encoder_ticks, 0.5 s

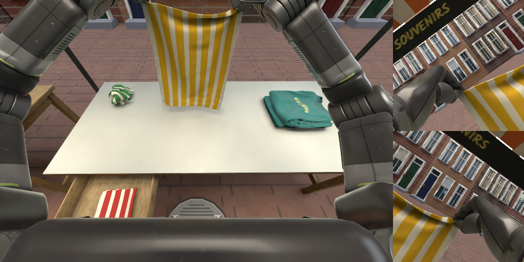R joints 82 35 -54 96 23 -58 53, 659 -142 1330, 75 16 -64, 65 3 76, 0, tips 13 42 124, 22 50 126, 2 50 127, -13 47 122, -28 49 109. L joints 93 42 -65 93 33 -48 51, 661 169 1352, 75 -16 -64, -63 12 -77, 0, tips 11 -43 123, 21 -47 124, 2 -48 126, -13 -47 122, -27 -49 109. Torso joints 363. Base. Head 0 54. Camera 69 0 1445, 58 0 -81, 0 -100 0
2983,2444,1439,3135,2312,1388,2655,0,13,42,124,22,50,126,2,50,127,-13,47,122,-28,49,109,3101,2525,1307,3105,2429,1497,2631,0,11,-43,123,21,-47,124,2,-48,126,-13,-47,122,-27,-49,109,363,0,0,2048,2049,2662

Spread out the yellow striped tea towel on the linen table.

3019,2433,1423,3094,2334,1400,2592,0,19,73,109,19,30,117,5,38,120,-13,47,122,-28,50,109,3095,2506,1306,3106,2372,1445,2668,0,19,-72,109,19,-31,117,5,-37,120,-13,-47,122,-28,-49,109,363,0,0,2048,2047,2662
